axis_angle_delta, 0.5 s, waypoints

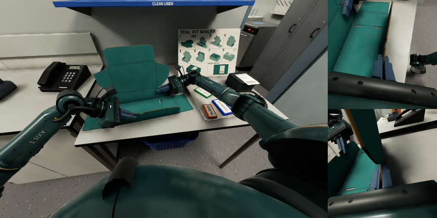R 584 -136 54, 3 97 -24, 100 -3 0, 3. L 433 18 58, 13 -71 -69, -98 3 -22, 3. Base. Head -17 46. Camera 106 -23 415, 66 -20 -72, -29 -96 0

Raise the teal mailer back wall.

right position: 0.0 0.0 -0.1; rotation: -0.94 -0.26 -0.24 0.2; gripper: 0.3
left position: 0.1 0.0 -0.2; rotation: 0.77 0.55 0.32 0.5; gripper: 4.0
head: 0.1 -0.1
